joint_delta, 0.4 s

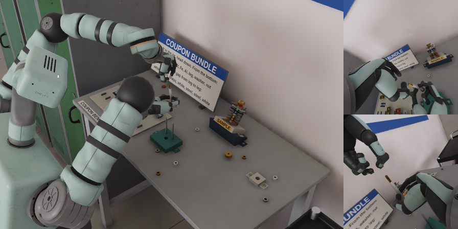R joints 150 27 -123 112 -164 105 8, 607 1 178, 90 40 -19, 41 -91 0, 0, tips 16 30 91, 17 45 92, 5 38 52. L joints 152 39 -106 79 -108 95 -116, 599 8 253, 6 -9 -99, -91 -42 -2, 10, tips 15 -24 90, 14 -55 91, 6 -37 63. Torso joints 120. Base. Camera -45 -854 937, 48 63 -61, 80 -60 0

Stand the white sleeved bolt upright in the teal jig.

Rt501505498i500496498m500500500 L483516508569463456595499t500500500i500500500m500499500 B500500500
